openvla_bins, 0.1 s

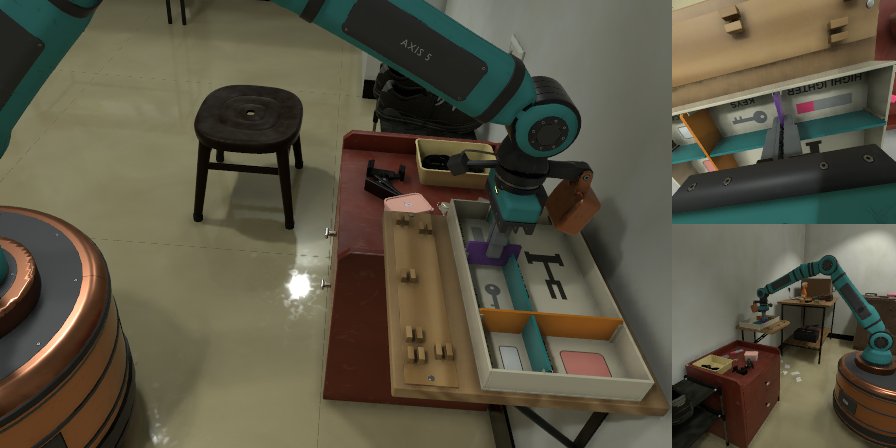R 243 36 837, -8 78 63, 3 -63 78, 3. Base. Camera 1209, 8 -77 -63

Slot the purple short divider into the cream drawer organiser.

128 130 129 128 128 128 0 128 128 128
